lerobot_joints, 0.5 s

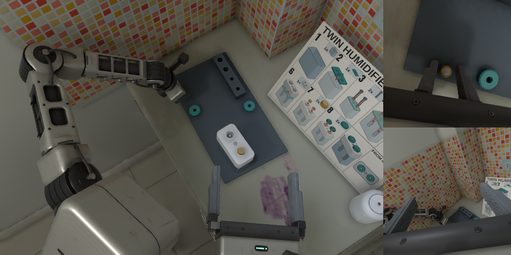R joints 79 12 -33 122 -118 71 41, 363 80 544, 40 91 -10, 89 -41 -17, 110. L joints 35 95 -69 104 -107 37 31, 363 507 27, 35 6 -93, 18 -98 0, 33. Torso joints 471. Base. Camera 258 -7 1108, 8 34 -94, 93 -36 -5
{"right_j1.pos": 79.5, "right_j2.pos": 12.1, "right_j3.pos": -33.1, "right_j4.pos": 121.8, "right_j5.pos": -118.4, "right_j6.pos": 71.4, "right_j7.pos": 40.6, "right_grip.pos": 100, "left_j1.pos": 34.9, "left_j2.pos": 94.8, "left_j3.pos": -68.9, "left_j4.pos": 103.8, "left_j5.pos": -107.2, "left_j6.pos": 37.3, "left_j7.pos": 30.6, "left_grip.pos": 30, "t1.pos": 471.0, "forward.pos": 0.0, "left.pos": 0.0, "turn_left.pos": 0.0}

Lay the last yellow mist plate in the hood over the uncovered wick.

{"right_j1.pos": 79.5, "right_j2.pos": 12.1, "right_j3.pos": -33.1, "right_j4.pos": 121.8, "right_j5.pos": -118.4, "right_j6.pos": 71.4, "right_j7.pos": 40.6, "right_grip.pos": 100, "left_j1.pos": 34.9, "left_j2.pos": 94.9, "left_j3.pos": -68.9, "left_j4.pos": 103.9, "left_j5.pos": -107.1, "left_j6.pos": 37.3, "left_j7.pos": 30.6, "left_grip.pos": 22, "t1.pos": 471.0, "forward.pos": 0.0, "left.pos": 0.0, "turn_left.pos": 0.0}
